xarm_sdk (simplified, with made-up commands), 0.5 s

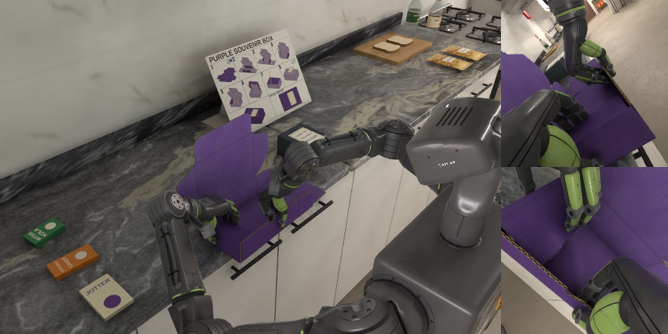R 463 -53 942, -26 -4 -97, 96 14 -26, 0, tips 15 36 123, 21 49 125, 5 49 125, -13 46 121, -28 49 110. L 530 78 960, 2 -27 -96, -3 96 -27, 56, tips 15 -14 124, 21 -84 125, 4 -86 126, -12 -80 122, -28 -80 109. Base. Camera -127 659 1759, 57 -59 -57, -72 -70 0
right.set_servo_cartesian([463.0, -53.2, 942.4, -164.8, -0.1, 98.3])
right.set_gripper_position(0)
right.move_thumb(15.3, 35.5, 123.2)
right.move_index(20.9, 49.3, 125.1)
right.move_middle(4.5, 48.8, 124.7)
right.move_ring(-12.5, 45.5, 120.9)
right.move_little(-27.8, 49.1, 109.5)
left.set_servo_cartesian([530.2, 77.7, 960.0, -164.2, 0.7, -177.8])
left.set_gripper_position(495)
left.move_thumb(15.1, -13.9, 124.5)
left.move_index(20.8, -84.0, 125.2)
left.move_middle(3.7, -85.7, 125.7)
left.move_ring(-12.4, -79.8, 121.8)
left.move_little(-27.7, -80.4, 109.4)
base.move(0.0, 0.0, 0.0)

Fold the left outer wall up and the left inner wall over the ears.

right.set_servo_cartesian([462.4, -54.0, 939.9, -164.5, 0.0, 98.3])
right.move_thumb(15.6, 58.5, 113.4)
right.move_index(18.8, 30.2, 115.1)
right.move_middle(4.7, 47.8, 124.5)
right.move_ring(-11.9, 43.7, 119.5)
right.move_little(-27.7, 49.1, 109.5)
left.set_servo_cartesian([529.8, 79.9, 950.3, -167.1, 0.4, -177.9])
left.set_gripper_position(267)
left.move_thumb(15.2, -22.4, 123.8)
left.move_index(20.8, -76.4, 125.2)
left.move_middle(3.7, -80.2, 124.9)
left.move_ring(-12.4, -79.0, 121.8)
left.move_little(-27.8, -77.4, 109.4)
base.move(-0.1, 0.0, 0.0)
